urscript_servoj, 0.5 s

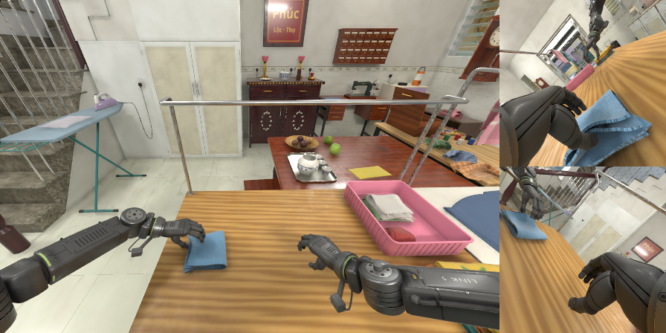R joints 90 70 -123 134 -7 -37 91, 451 -164 883, 36 19 -91, 80 43 40, 35, tips 13 16 104, 18 63 105, 3 64 105, -10 63 102, -24 65 92. L joints 58 53 -77 76 144 -54 -93, 528 188 835, 6 -45 -89, -13 88 -45, 44, tips 13 -11 105, 18 -67 105, 3 -68 105, -11 -68 102, -23 -69 92. Torso joints 689. Base. Head 0 32. Camera 143 0 1381, 85 0 -53, 0 -100 0
servoj([1.5629, 1.2149, -2.1514, 2.3426, -0.1269, -0.6540, 1.5920]) # right
rq_move(143) # right
set_thumb([0.013, 0.016, 0.104]) # right
set_index([0.018, 0.063, 0.105]) # right
set_middle([0.003, 0.064, 0.105]) # right
set_ring([-0.010, 0.063, 0.102]) # right
set_little([-0.024, 0.065, 0.092]) # right
servoj([1.0046, 0.9185, -1.3394, 1.3231, 2.5112, -0.9504, -1.6205]) # left
rq_move(116) # left
set_thumb([0.013, -0.011, 0.105]) # left
set_index([0.018, -0.067, 0.105]) # left
set_middle([0.003, -0.068, 0.105]) # left
set_ring([-0.011, -0.068, 0.102]) # left
set_little([-0.023, -0.069, 0.092]) # left
set_torso([0.689])
set_base([0.000, 0.000, 0.0000])
set_head([0.0006, 0.5574])

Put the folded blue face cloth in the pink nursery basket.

rq_move(144) # right
set_thumb([0.013, 0.015, 0.104]) # right
set_index([0.017, 0.064, 0.105]) # right
set_middle([0.004, 0.064, 0.105]) # right
set_little([-0.023, 0.065, 0.092]) # right
servoj([0.9965, 0.9319, -1.3355, 1.2883, 2.4967, -0.9911, -1.6490]) # left
rq_move(114) # left
set_thumb([0.012, -0.010, 0.105]) # left
set_middle([0.004, -0.068, 0.105]) # left
set_base([0.000, 0.000, 0.0001])
set_head([0.0006, 0.5590])
